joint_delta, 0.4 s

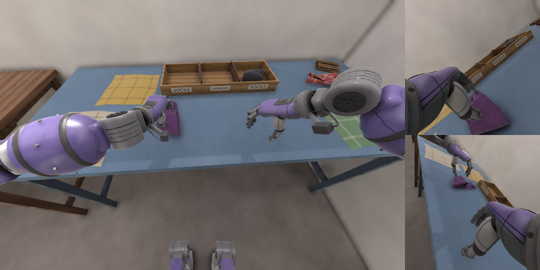R joints 77 70 -50 126 75 -60 5, 451 -191 102, 0 0 -100, 70 72 0, 62, tips 15 8 125, 21 86 125, 4 86 126, -13 86 122. L joints 84 56 -75 129 6 -65 75, 535 130 86, 41 -6 -91, -90 14 -42, 51, tips 15 -14 125, 21 -80 126, 4 -80 126, -13 -80 122. Torso joints 363. Base. Head 0 54. Camera 179 0 452, 59 0 -81, 0 -100 0

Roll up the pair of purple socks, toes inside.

R503500502501502497501501t500500500i500500500m500500500r500500500 L508506482499487513514501t500501500i500500500m500499500r500500500 T498 B500500500 E500500
